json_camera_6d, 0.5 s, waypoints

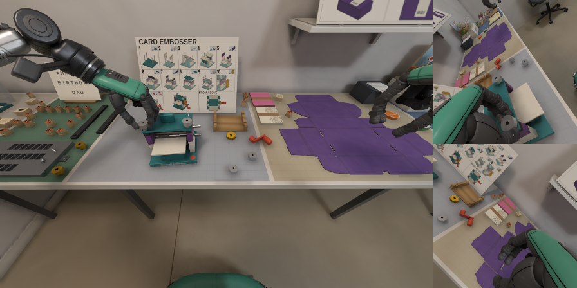R 338 -40 281, 0 69 72, -20 -71 68, 24, tips 15 27 125, 23 66 126, 6 67 126, -10 41 66, -21 39 59. L -202 -59 397, 0 70 72, -99 12 -11, 17, tips 23 -30 124, 23 -64 126, 6 -60 124, -10 -42 56, -22 -42 51. Base. Head 0 32. Camera 388, 0 -69 -72
{"right": {"position": [0.338, -0.040, 0.281], "rotation": [-0.980, 0.145, -0.137, -0.199, -0.706, 0.680], "gripper": 0.024, "thumb": [0.015, 0.027, 0.125], "index": [0.023, 0.066, 0.126], "middle": [0.006, 0.067, 0.126], "ring": [-0.010, 0.041, 0.066], "little": [-0.021, 0.039, 0.059]}, "left": {"position": [-0.202, -0.059, 0.397], "rotation": [0.166, 0.708, -0.686, -0.986, 0.121, -0.114], "gripper": 0.017, "thumb": [0.023, -0.030, 0.124], "index": [0.023, -0.064, 0.126], "middle": [0.006, -0.060, 0.124], "ring": [-0.010, -0.042, 0.056], "little": [-0.022, -0.042, 0.051]}, "base": [0.000, 0.000, 0.000], "head": [-0.001, 0.553]}

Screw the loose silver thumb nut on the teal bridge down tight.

{"right": {"position": [0.338, -0.040, 0.280], "rotation": [-0.980, 0.145, -0.137, -0.199, -0.706, 0.679], "gripper": 0.024, "thumb": [0.015, 0.027, 0.125], "index": [0.023, 0.066, 0.126], "middle": [0.006, 0.067, 0.126], "ring": [-0.010, 0.041, 0.066], "little": [-0.021, 0.039, 0.059]}, "left": {"position": [-0.202, -0.059, 0.396], "rotation": [0.053, 0.718, -0.694, -0.999, 0.042, -0.032], "gripper": 0.002, "thumb": [0.014, -0.060, 0.112], "index": [0.021, -0.043, 0.119], "middle": [0.006, -0.049, 0.119], "ring": [-0.011, -0.043, 0.056], "little": [-0.021, -0.042, 0.051]}, "base": [0.000, 0.000, 0.000], "head": [0.001, 0.553]}
